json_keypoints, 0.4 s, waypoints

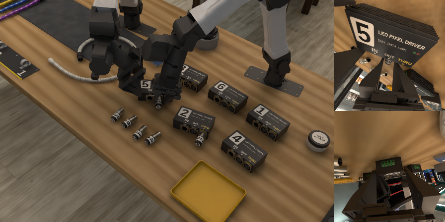R 375 -45 38, -36 62 -70, -86 -50 0, 75. L 386 40 27, 41 -2 -91, -50 83 -24, 28. Camera 1042 437 794, -60 -34 -73, -53 85 4
{"right": {"points": [417.6, -119.1, 121.9, 415.4, -21.4, 37.7, 333.7, -69.1, 37.6]}, "left": {"points": [336.4, 41.6, 136.0, 374.2, 59.6, 21.1, 397.8, 20.0, 32.5]}}

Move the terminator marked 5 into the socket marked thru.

{"right": {"points": [416.8, -117.7, 116.8, 414.6, -20.0, 32.7, 332.9, -67.7, 32.6]}, "left": {"points": [338.1, 40.9, 130.9, 375.6, 57.9, 15.7, 398.9, 18.1, 27.2]}}
